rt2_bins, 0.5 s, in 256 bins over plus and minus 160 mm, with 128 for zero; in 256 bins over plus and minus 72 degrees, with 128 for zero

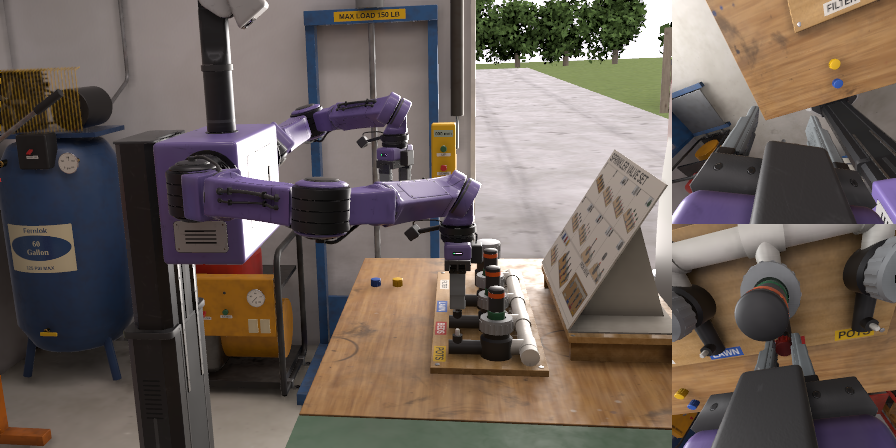R 539 -127 65, 0 0 -100, 0 -100 0, 23. L 390 310 186, 0 0 -100, -49 -87 0, 69. Base. Camera 536 -1516 553, -16 96 -23, 99 15 -4

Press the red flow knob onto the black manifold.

0 128 128 118 128 128 128 255 128 128 128 128 128 128 68 128 128 128
